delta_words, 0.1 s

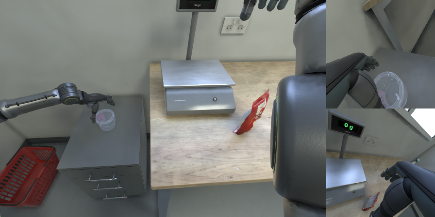R 201 63 372, 0 100 0, 66 0 75, 114, tips 18 -13 147, 25 124 148, 5 125 149, -15 125 145, -33 123 122. L -336 632 588, 0 100 0, -44 0 -90, 114, tips 18 22 142, 25 -133 143, 4 -134 144, -15 -134 140, -32 -128 119. Camera 756, 1 71 70, 100 -2 0

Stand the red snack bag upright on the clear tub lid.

R left 1 up 36 tipaway 0 L up 35t500500500i500500500m500501500r500500500l499497497
